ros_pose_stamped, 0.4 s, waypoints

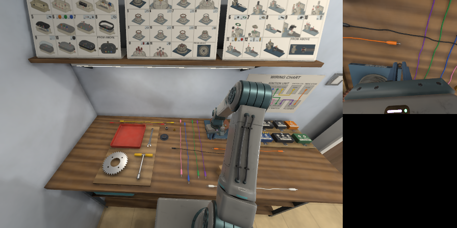R 563 -110 61, 0 0 -100, -19 98 0, 12. Base. Head 2 41. Camera 8 153 760, 75 3 -66, 4 -100 0
pose: {position: {x: 0.5625, y: -0.1100, z: 0.0611}, orientation: {x: 0.093, y: -0.996, z: 0.002, w: 0.001}}
gripper: {position: 0.0121}
base: {forward: 0.0000, left: 0.0000, turn_left: 0.000}
head: {pan: 0.040, tilt: 0.719}

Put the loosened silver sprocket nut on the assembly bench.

pose: {position: {x: 0.5557, y: -0.1069, z: 0.0175}, orientation: {x: -0.266, y: -0.964, z: 0.001, w: 0.003}}
gripper: {position: 0.0001}
